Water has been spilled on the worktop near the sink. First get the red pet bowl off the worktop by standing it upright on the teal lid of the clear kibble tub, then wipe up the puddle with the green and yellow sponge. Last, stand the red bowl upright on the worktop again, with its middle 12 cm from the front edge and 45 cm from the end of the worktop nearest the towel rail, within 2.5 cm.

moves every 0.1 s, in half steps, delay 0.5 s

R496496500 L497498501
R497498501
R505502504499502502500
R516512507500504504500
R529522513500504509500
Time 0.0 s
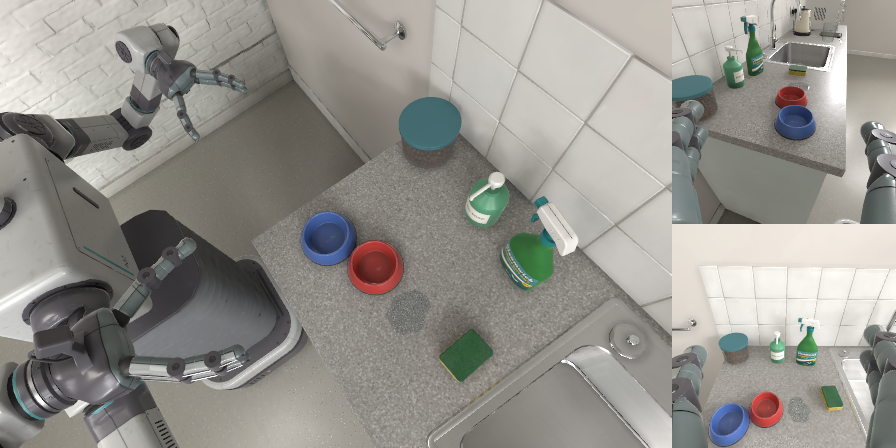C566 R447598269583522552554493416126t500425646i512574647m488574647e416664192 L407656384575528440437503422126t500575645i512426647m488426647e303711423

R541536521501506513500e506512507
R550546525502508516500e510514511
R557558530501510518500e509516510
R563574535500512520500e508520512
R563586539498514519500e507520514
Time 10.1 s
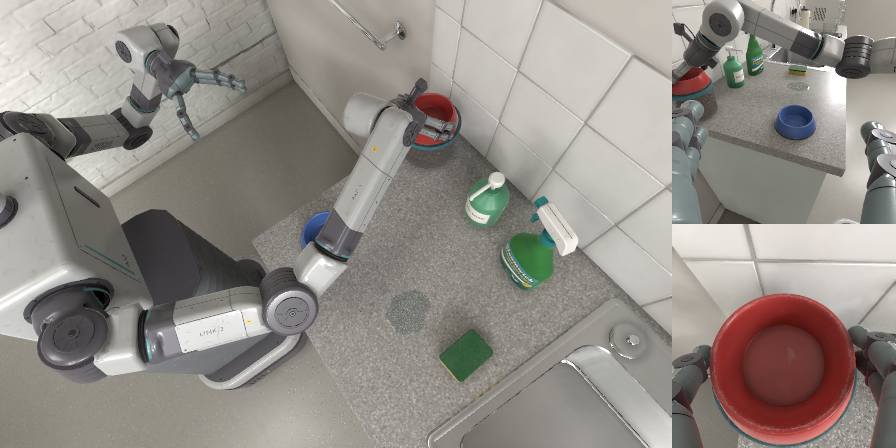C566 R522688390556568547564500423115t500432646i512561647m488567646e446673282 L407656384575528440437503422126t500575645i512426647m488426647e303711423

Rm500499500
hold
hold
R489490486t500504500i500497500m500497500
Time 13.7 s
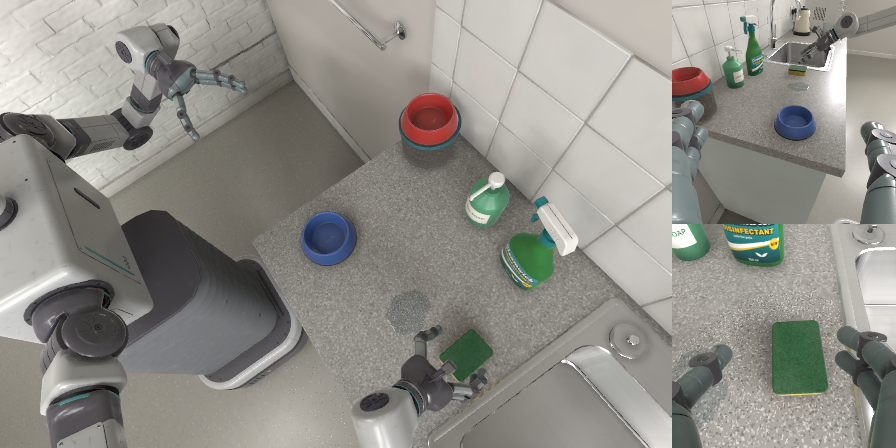C566 R524701258559566545561500421088t500447645i512552647m488552647e411632188 L407655383575528440437503423126t500575645i512426647m488426647e303711424

hold
hold
R495494502
hold
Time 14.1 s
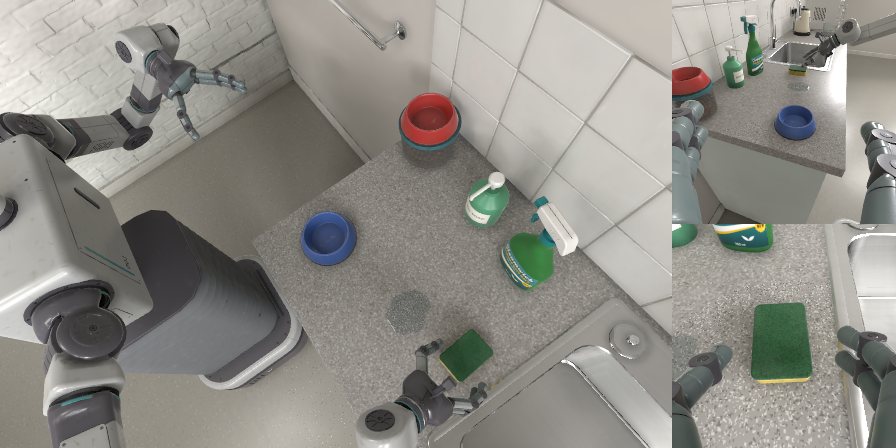C566 R524706253560566546561500421088t500447645i512552647m488552647e410634187 L407656384575528440437503422126t500575645i512426647m488426647e303711424

hold
hold
R507508510t500505501i500496500m500496500
R514520517
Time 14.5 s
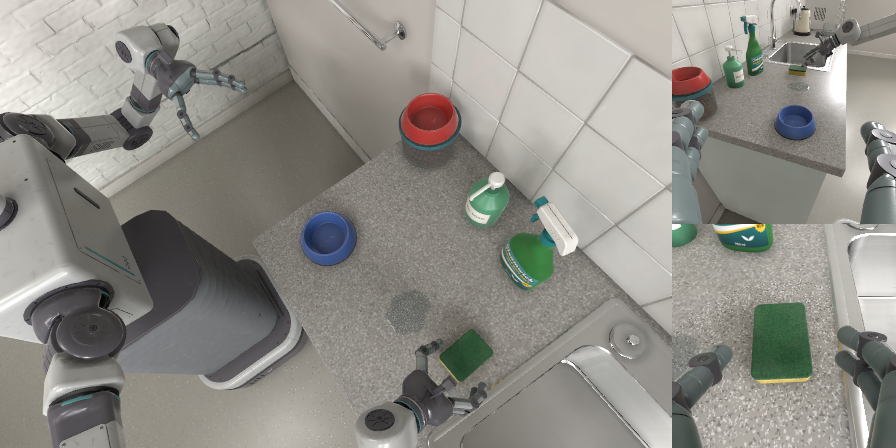C566 R524706253560566546561500421088t500447645i512552647m488552647e410634187 L407656384575528440437503422126t500575645i512426647m488426647e303711424

R520536524t500505500i500496500m500496500
R521540522502500501500t500499500i500499500m500499500
R516538518t500504500i500496500m500497500
R510526511t500501500i500498500m500498500
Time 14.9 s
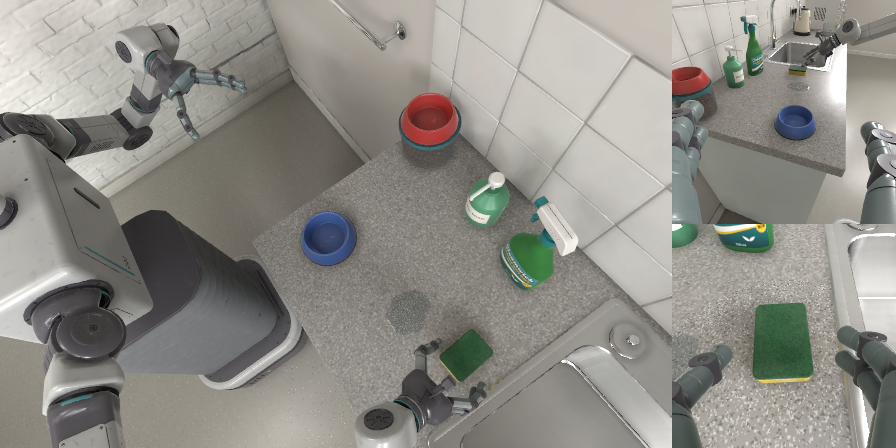C566 R524706254560566546561500421088t500447645i512552647m488552647e409634187 L407656384575528440437503422126t500575645i512426647m488426647e303711424

R502510505t500503500i500496500m500496500
R499500502t500499500i500500499m500499500
Rt500502500i500498500m500498500
Rt500499500i500501500m500501500
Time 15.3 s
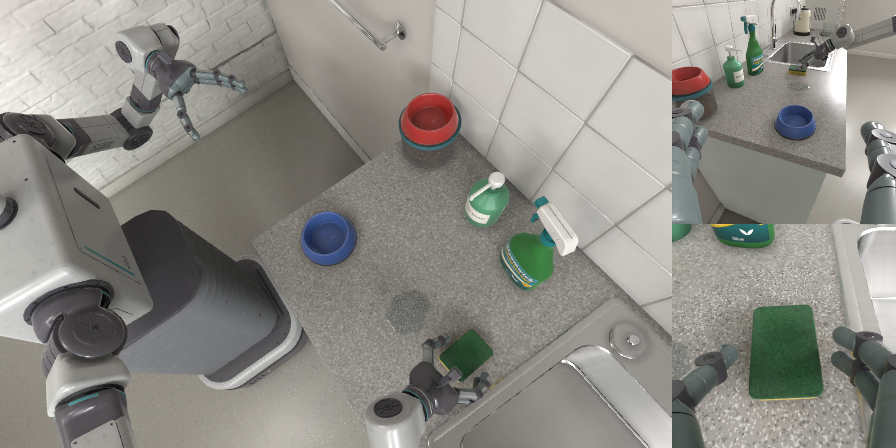C566 R528713258559566546561500421080t500452646i512548647m488548647e415640190 L407656384575528440437503422126t500575645i512426647m488426647e303711424

Rt500501500i500497500m500498500
Rt500506500i500491500m500492500
Rt500511500i500488500m500488500
Rt500511500i500488500m500488500
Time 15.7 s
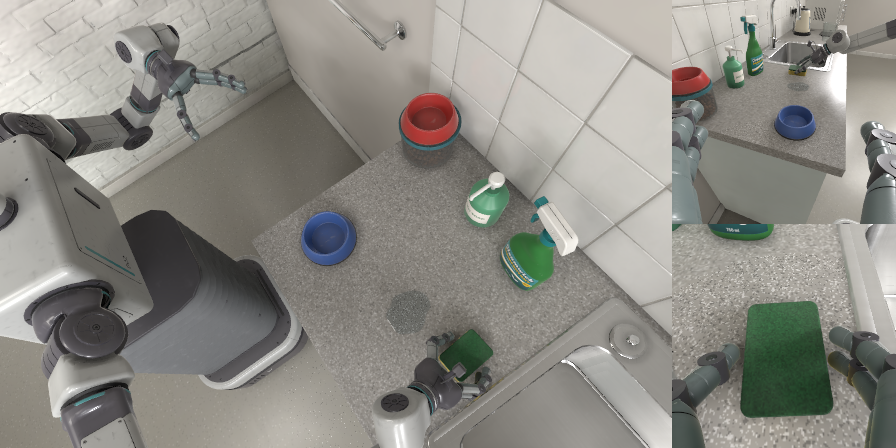C566 R530717259559566546561501421075t500453646i512545647m488546647e417644191 L407656384575528440437503422126t500575645i512426647m488426647e303711424

Rt500511500i500495500m500489500
Rt500505500i500495500m500495500
Rt500506499i500495500m500494499
Rt500502499i500499500m500498499
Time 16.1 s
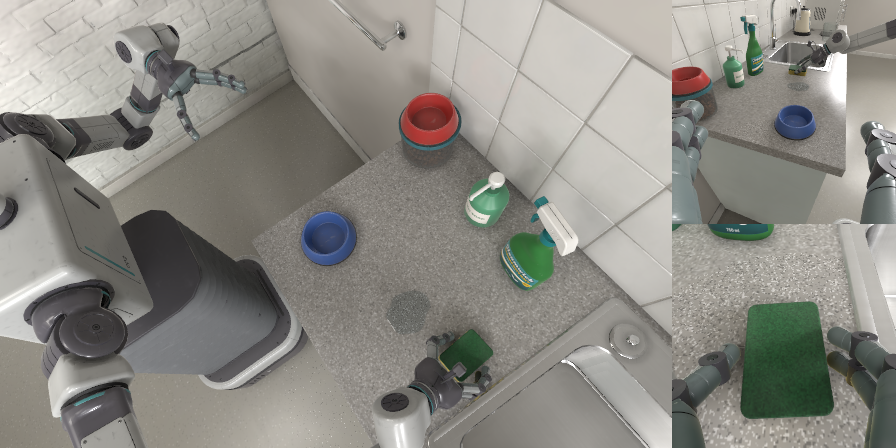C566 R530717259559566546561501421071t500455646i512542646m488543647e417644191 L407656384575528440437503422126t500575645i512426647m488426647e303711424

Rt500507498i500496499m500494498
Rt500512497i500493498m500491498
R496494500t500516497i500490498m500488498
R492480503i500491498
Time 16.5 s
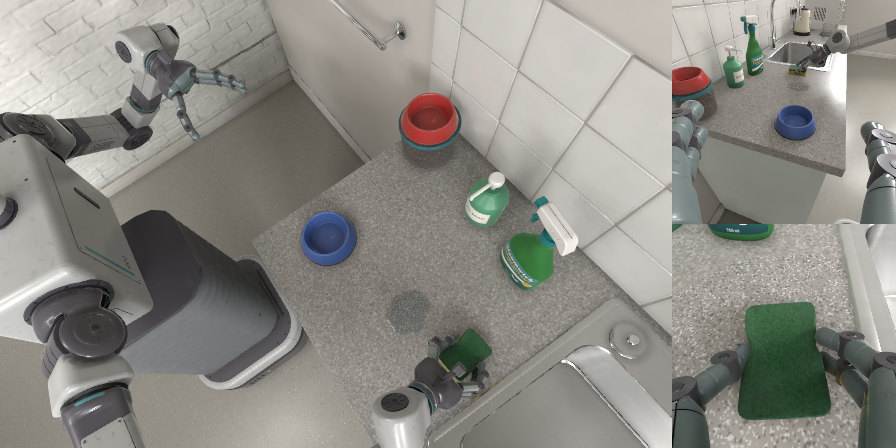C566 R530717259559566546561501421053t500464646i512534647m488534647e417644191 L407656384575528440437503422126t500575645i512426647m488426647e303711424

R486466507498504499500t500512497i500491498m500488498
R471462516498512499500t500509498i500493499
R457470522500520500500t500506499i500496500m500492499
R452482529500520500500t500503500i500498501m500495500
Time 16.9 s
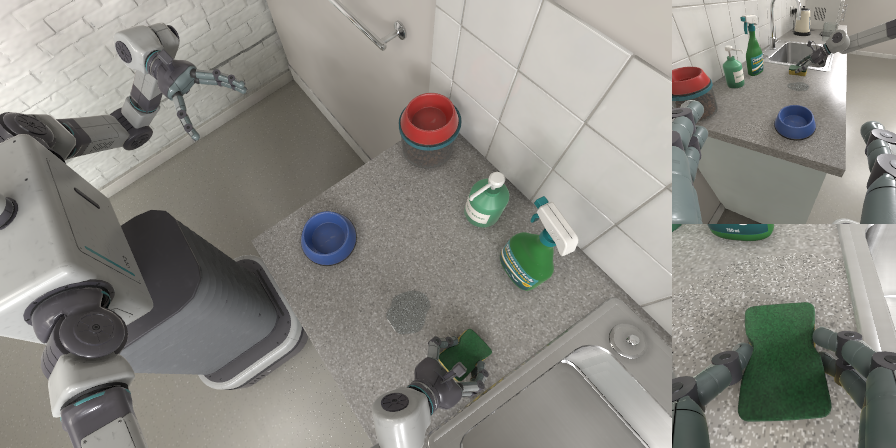C566 R530717259559566546561501421047t500467645i512531646m488532646e417644191 L407656384575528440437503422126t500575645i512426647m488426647e303711424

R453494532500520500500t500502500i500499501
R458502531500520500500t500502500i500499500m500496499
R463508529500520500500t500502500i500499500m500496499
R470512528500516500500
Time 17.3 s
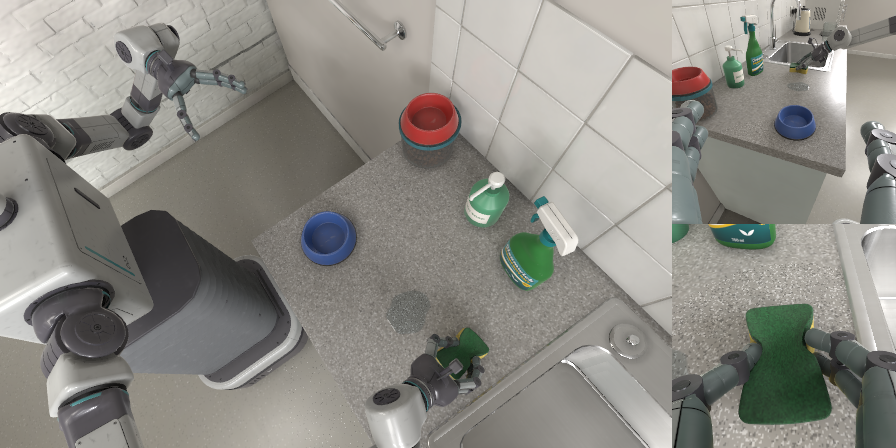C566 R527712261561566544558500419035t500474644i512525645m488527646e415640190 L407656384575528440437503422126t500575645i512426647m488426647e303711424

R480510520500510500500t500503499i500499499m500496499
R490502509t500503499
Rm500496499
Ri500499500
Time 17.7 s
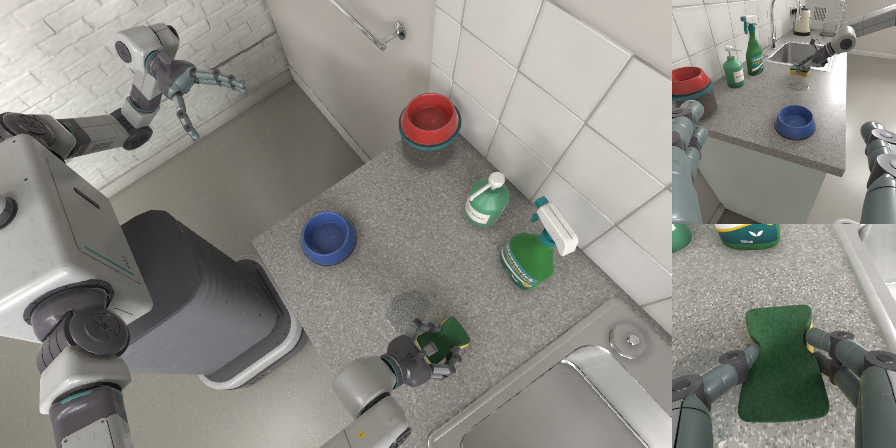C566 R518711267567566535546500411039t500472645i512526647m488528647e415632191 L407656384575528440437503422126t500575645i512426647m488426647e303711424

hold
R494506508i500498500
R490520517
R483522534
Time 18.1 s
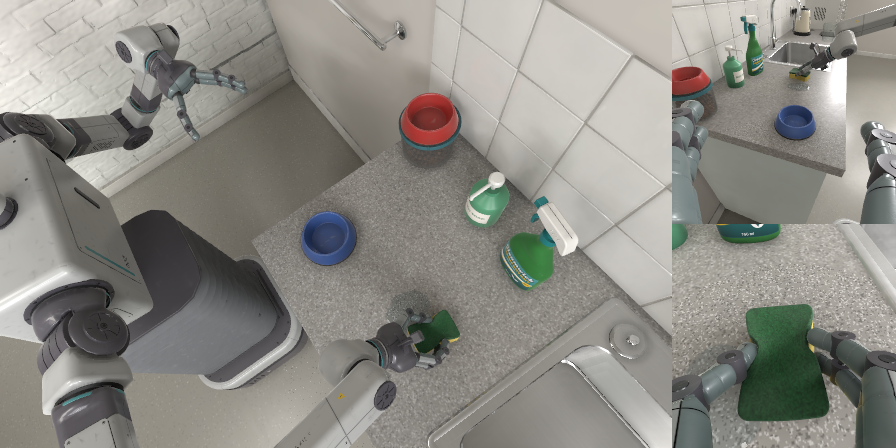C566 R515713271570565529539500408042t500470646i512527646m488529647e416634191 L407656384575528440437503422126t500575645i512426647m488426647e303711424

R479512547500502500500
R474502558t500505499
R472500562m500494499
R471500564
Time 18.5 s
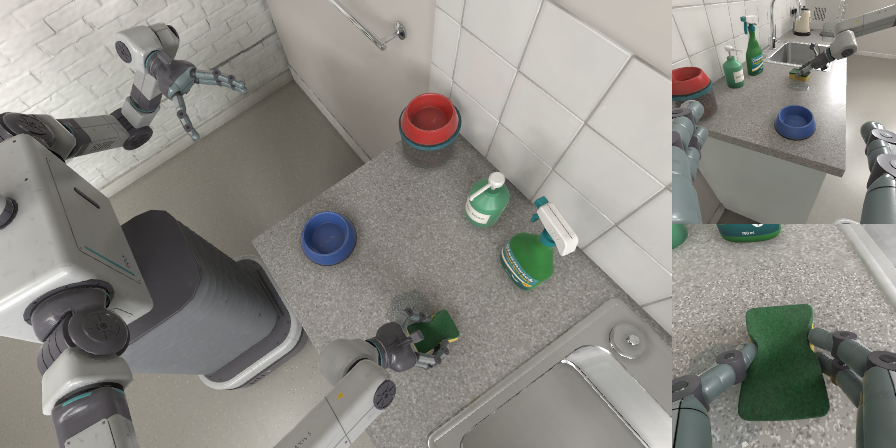C566 R514714271570566529539500408043t500469646i512528647m488530647e416635191 L407655384575528440437503422126t500575645i512426647m488426647e303711424

R470500563
R463500554
R452498538
R443498514t500505499
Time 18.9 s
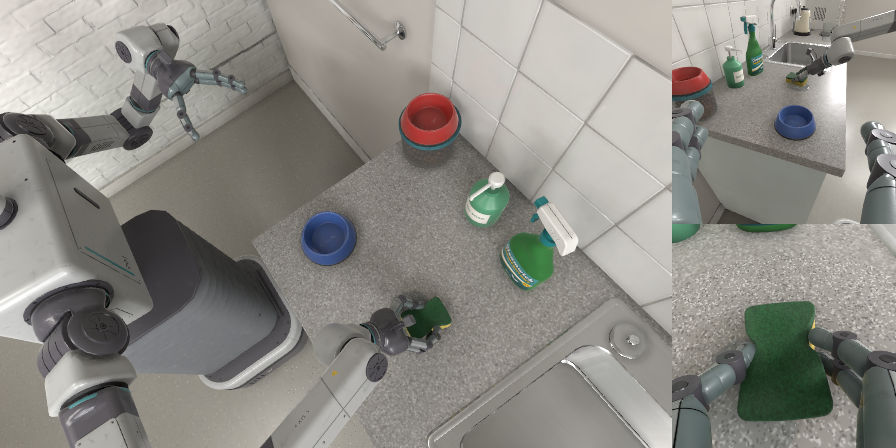C566 R511717280570566529538500408043t500469646i512528647m488530647e419642192 L407656384575528440437503422126t500575645i512426647m488426647e303711424

R438498492
R451498467
R474498449
R499500438
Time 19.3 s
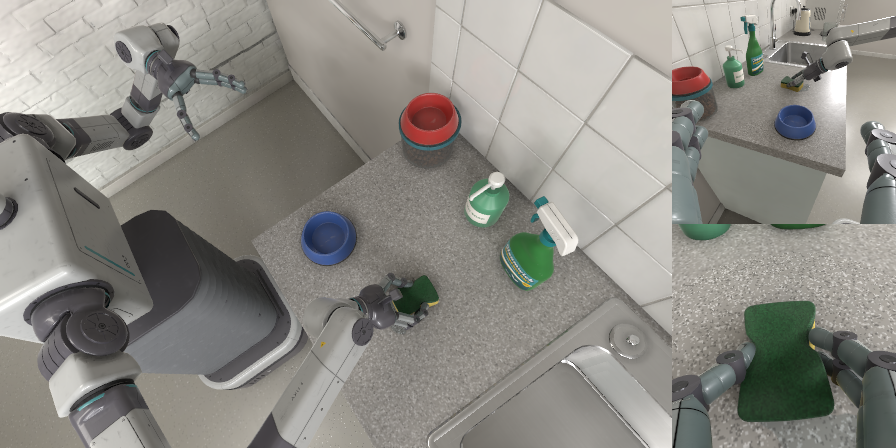C566 R505717292570565529538500408043t500470646i512528647m488530647e422651195 L407656384575528440437503422126t500575645i512426647m488426647e303711424

R515500437
R523498438
R523498438
R522496440t500505499
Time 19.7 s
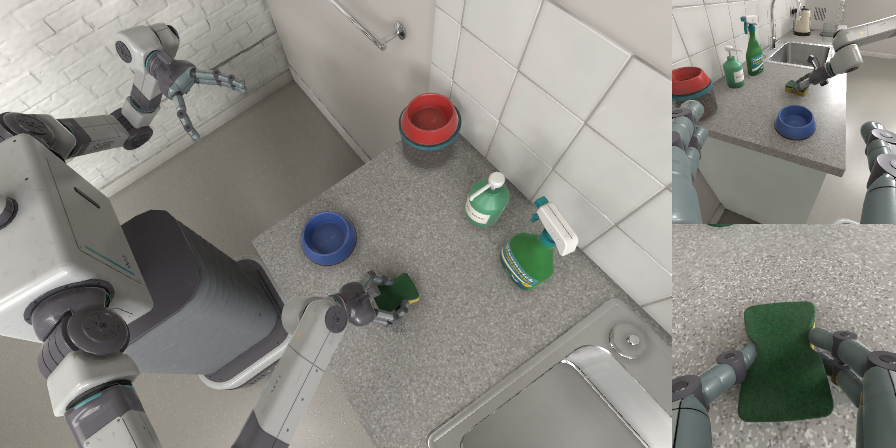C566 R495717291570565529538500408043t500470646i512528647m488530647e420645193 L407656384575528440437503422126t500575645i512426647m488426647e303711424

R522490442500502500500
R522480446
R517472457
R510474474
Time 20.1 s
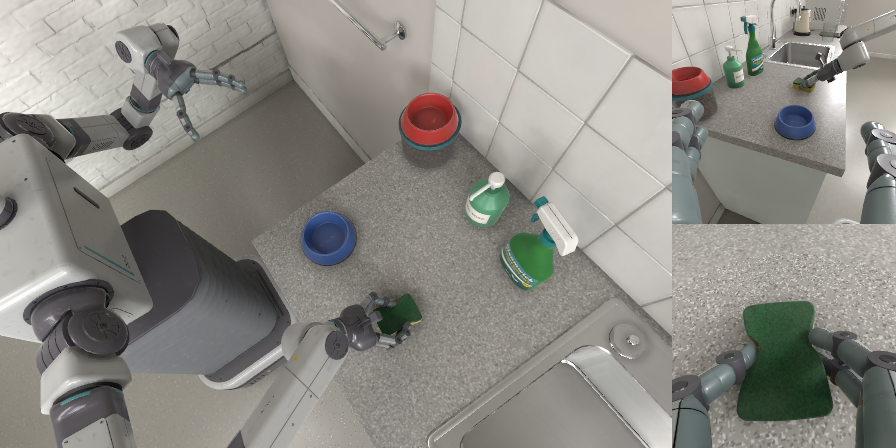C566 R497717279570566529538500408042t500469646i512528647m488529647e415632191 L407656384575528440437503422126t500575645i512426647m488426647e303711424

R500484489
hold
R497496501
Rm500496499
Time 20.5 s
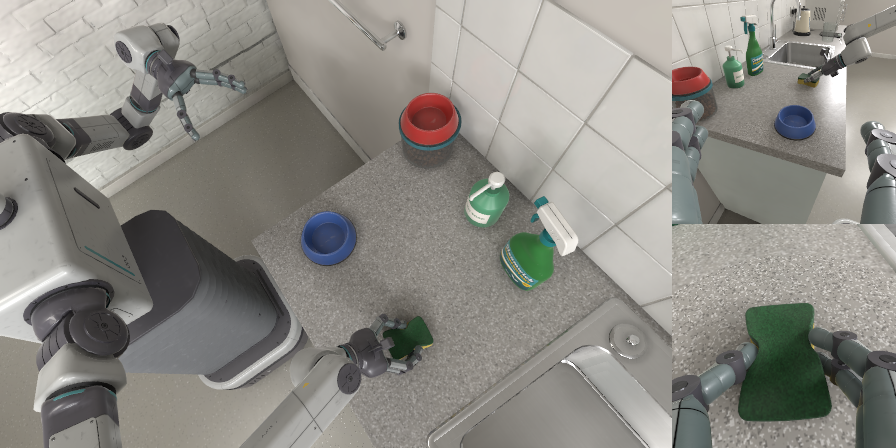C566 R502716267570566528537500407043t500469646i512528647m488529647e411624191 L407656384575528440437503423126t500575645i512426647m488426647e303711424

R509492500500496500500
R521486496500492500500
R528486495500492500500
R528488495500490500500m500495499e520482520
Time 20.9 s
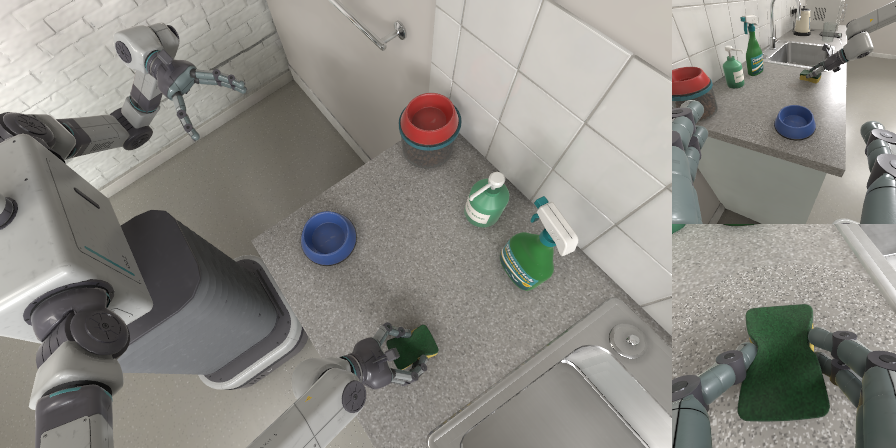C566 R503713263570566528537500407042t500469646i512528647m488529647e409619191 L407656384575528440437503422126t500575645i512426647m488426647e303711424

R524492495500490500500e522476525
R529486489499492497500e527456543
R527486488500494496500e540428577
R537488495501488498500e557416613
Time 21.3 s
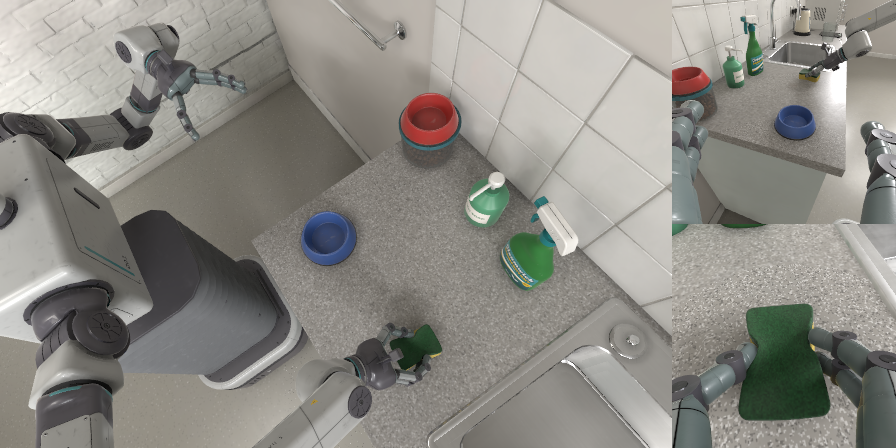C566 R506712263569566530540500408043t500469646i512528647m488530647e410617193 L407656384575528440437503422126t500575645i512426647m488426647e303711424

R555496498502478501500e570442623
R571504497501472503500e578478616
R565522496498476504500e569514586
R547528493499488502500e546534538
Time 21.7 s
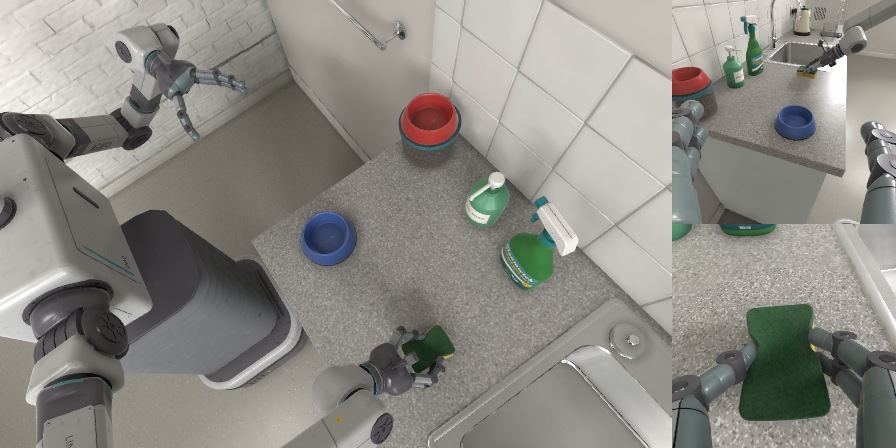C566 R512711261567566534545500411043t500469646i512528647m488530647e415611198 L407656383575528440437503422126t500575645i512426647m488426647e303711423

R526526492e528534510
R509518495501500498500e516526498
R499510497e508516497
hold
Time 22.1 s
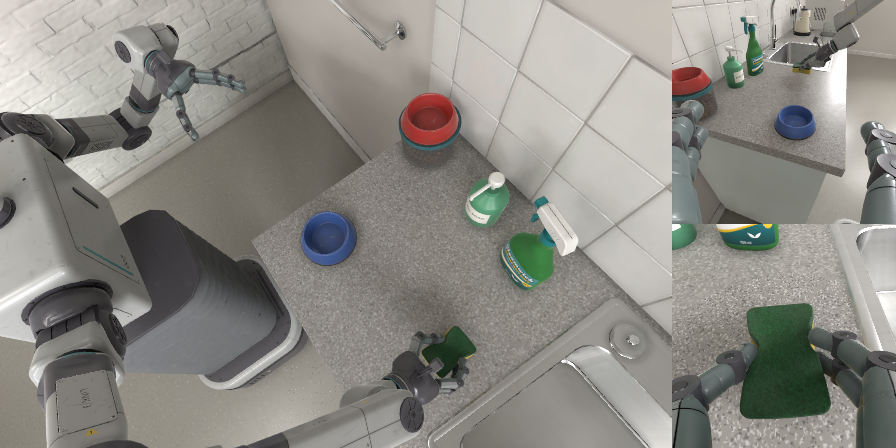C566 R523710261562565543557500418043t500469646i512528647m488530647e427600220 L407656384575528440437503422126t500575645i512426647m488426647e303711423

hold
hold
hold
hold
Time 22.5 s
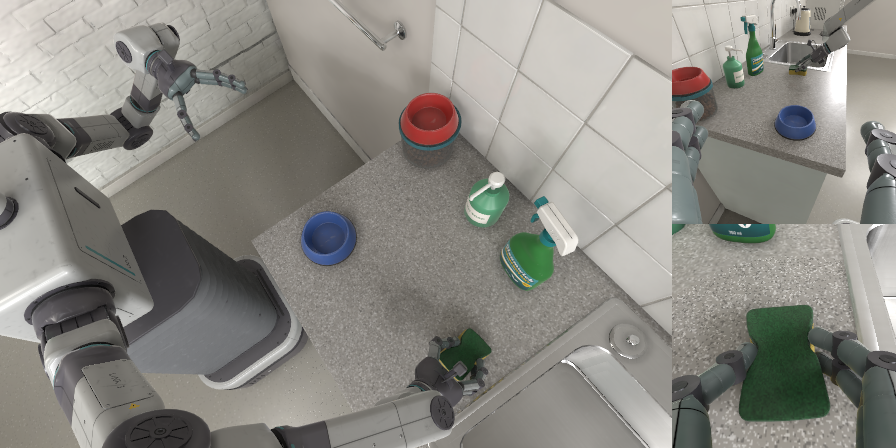C566 R530716260559566546562500421043t500469646i512528647m488530647e434606225 L407656383575528440437503422126t500575645i512426647m488426647e303711424

hold
R496498498
hold
hold
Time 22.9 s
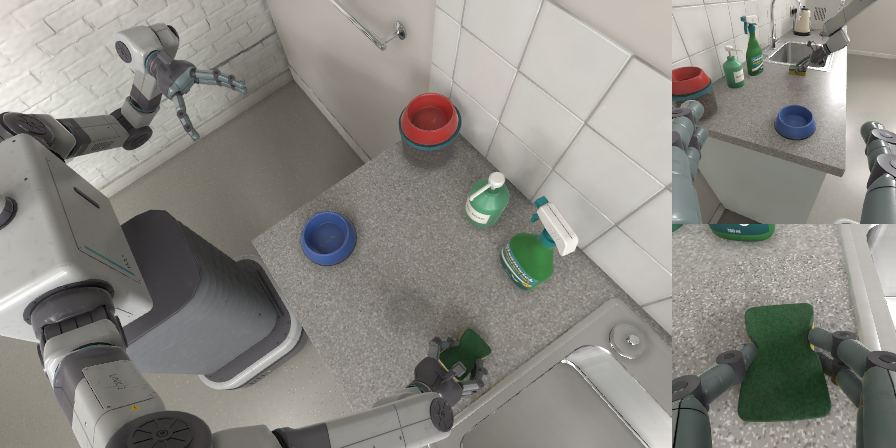C566 R530717260560566546561500421043t500469646i512528647m488530647e434606224 L407656384575528440437503422126t500575645i512426647m488426647e303711424

R497496501
R497494501t500501500i500501500m500499500
Rt500489501i500513501m500511501
Rt500478500i500523500m500522500
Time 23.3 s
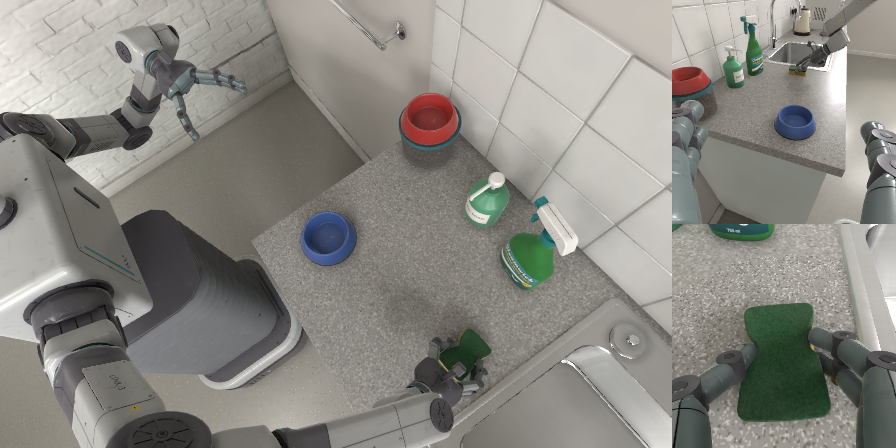C566 R530717259560566546561500421043t500469646i512528647m488530647e434606224 L407656384575528440437503422126t500575645i512426647m488426647e303711424

R497494501t500479499i500523499m500522499
Rt500484499
R497492501t500493499i500507499m500507499
R497490501t500498500
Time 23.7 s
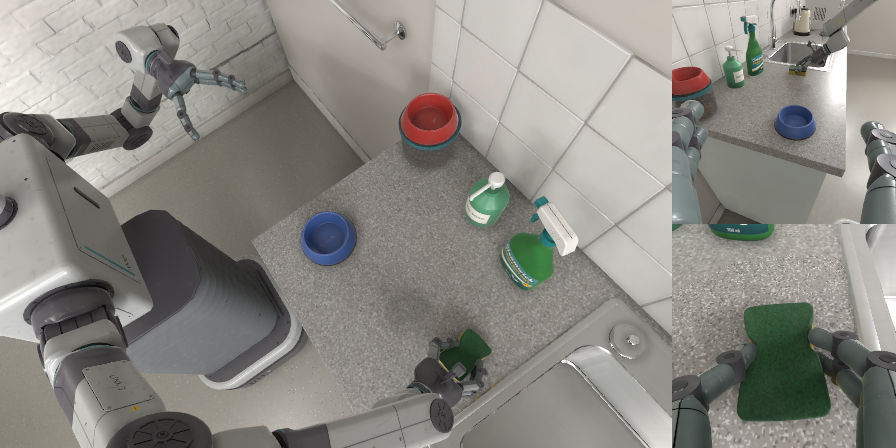C566 R530717259560566546561500421044t500469646i512529647m488530647e434606224 L407656384575528440437503422126t500575645i512426647m488426647e303711424

R494478499
R490464498
R486446498501500498500
R481432503502504495500
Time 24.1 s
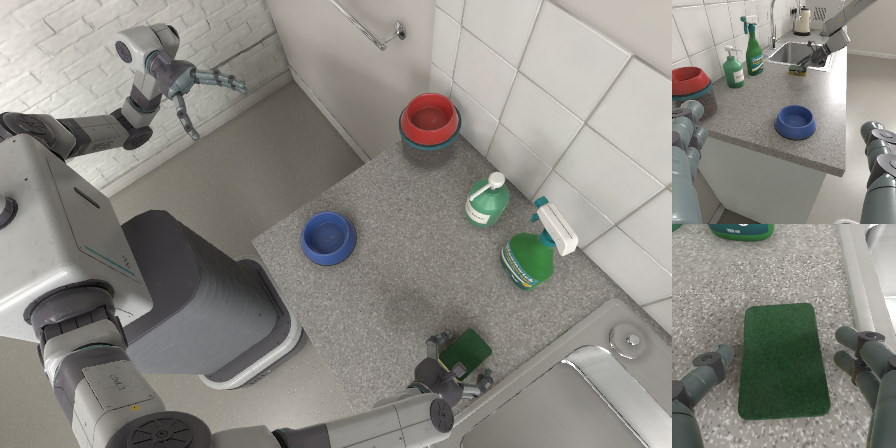C566 R530716259560566546561500421090t500446646i512552647m488553647e434606224 L407656384575528440437503422126t500575645i512426647m488426647e303711424

R475422511506508492500
R471422516509510489500
R471432520508508488500
R478450521507506490500
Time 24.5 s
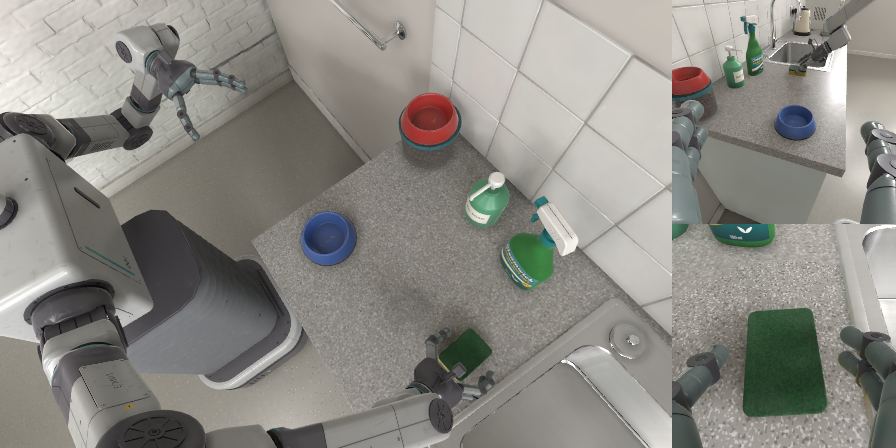C566 R529713259560566546561500421094t500444646i512554646m488555647e432603225 L407656384575528440437503422126t500575645i512426647m488426647e303711424

R486472516
R493490506
hold
R497496501
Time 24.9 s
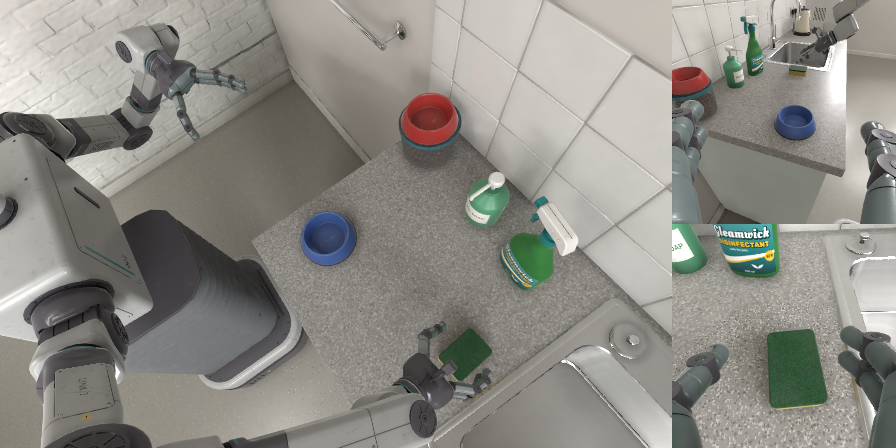C566 R525698261565560546558500418094t500444646i512554646m488555647e423595220 L407656384575528440437503423126t500575645i512426647m488426647e303711423

hold
hold
R497494501
R497494501
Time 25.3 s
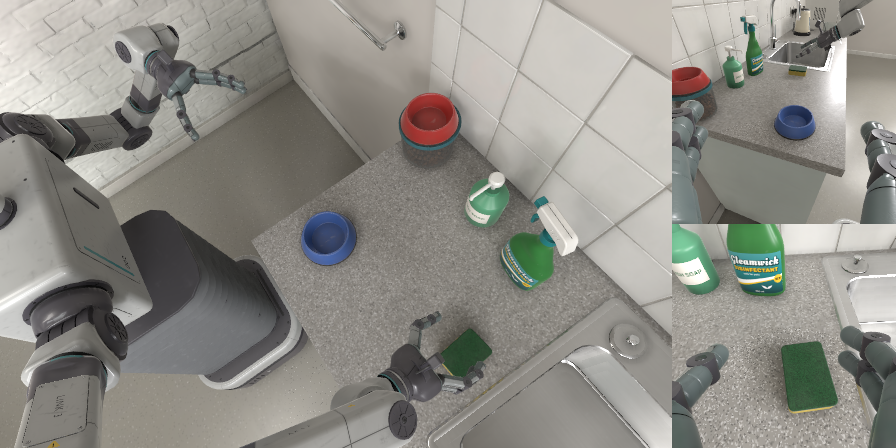C566 R522692264569556546555500417094t500444646i512554646m488555647e417594215 L407656384575528440437503422126t500575645i512426647m488426647e303711424

hold
hold
hold
hold
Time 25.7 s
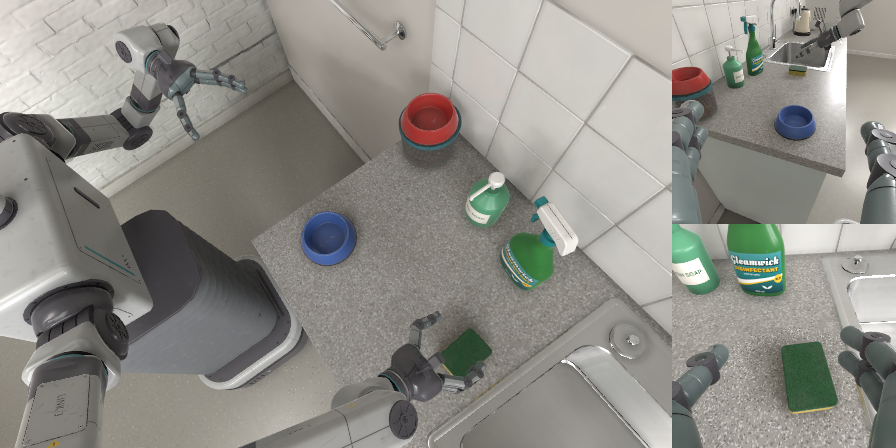C566 R522692264569556546555500417094t500444646i512554646m488555647e417594215 L407656384575528440437503422126t500575645i512426647m488426647e303711424

R498496499501502498500
R502496501502504496500
R504498500502506496500
R505498502500508496500
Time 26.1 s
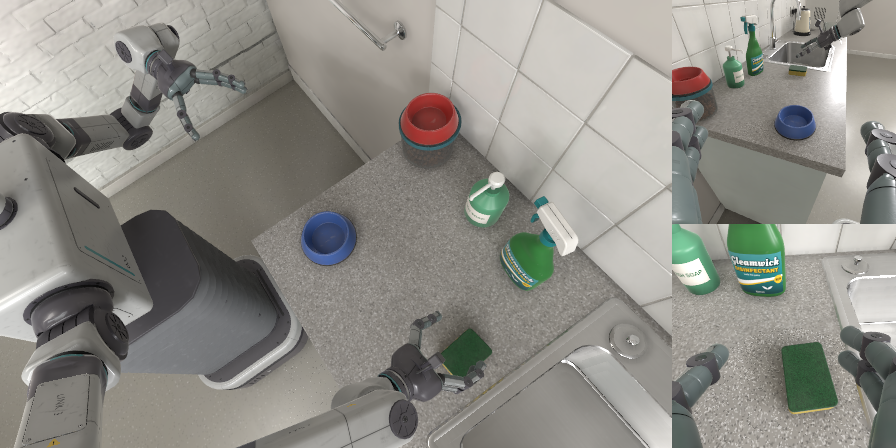C566 R523692264569556546555500417094t500444646i512554646m488555647e417594215 L407656384575528440437503422126t500575645i512426647m488426647e303711424

R506500505501508494500
R507500510501510494500
R506502511502510496500
R504500520502510496500
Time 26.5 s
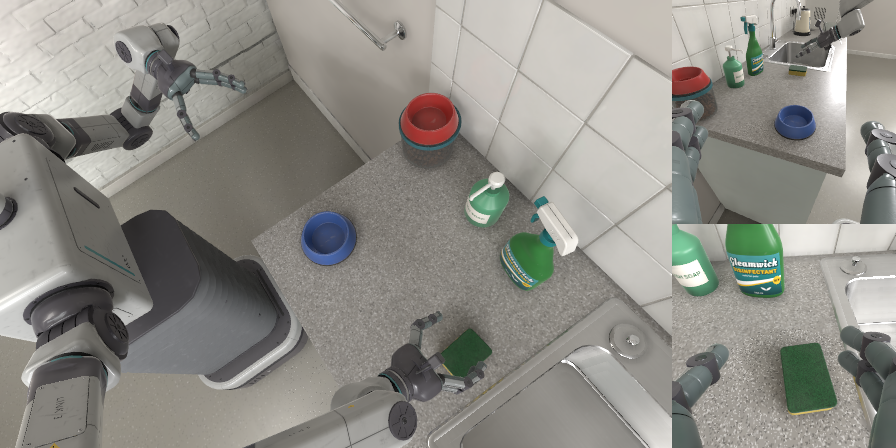C566 R523692264570555545554500416094t500444646i512554646m488555647e417595213 L407656384575528440437503422126t500575645i512426647m488426647e303711424

R505498528502510496500e503584453
R501498538501508498500e506596457
R497496545500506500500e510600467
R494492557501504503500e514604478
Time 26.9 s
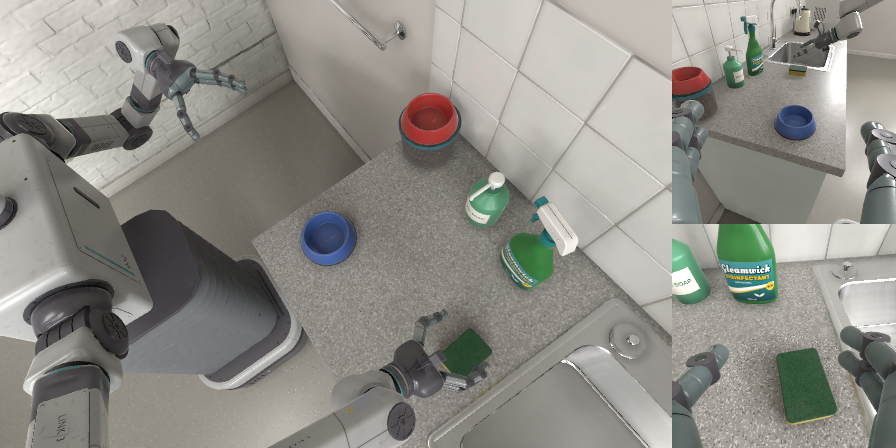C566 R525692264575552541549498413094t500444646i512554646m488555647e416603205 L407656384575528440437503422126t500575645i512426647m488426647e303711424

R490486568500502504500e518608488
R484482576499498506500e524612500
R479474582499494506500
R474468587499490506500
